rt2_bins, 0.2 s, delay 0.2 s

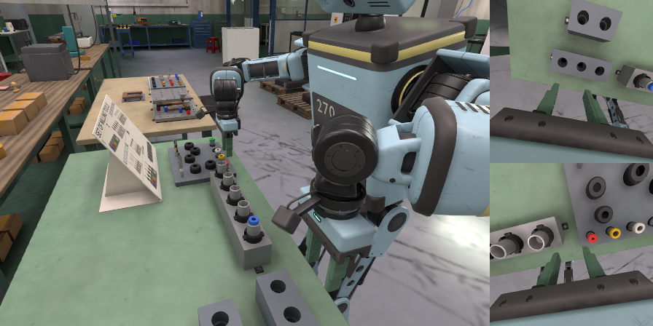R 362 -212 973, 0 0 -100, -1 -100 0, 43. L 378 401 1058, 0 0 -100, -1 -100 0, 46. Base. Camera 592 655 1413, -28 -83 -48, -95 32 1

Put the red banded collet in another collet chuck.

0 126 116 111 128 128 128 156 128 128 128 128 128 128 148 128 128 128
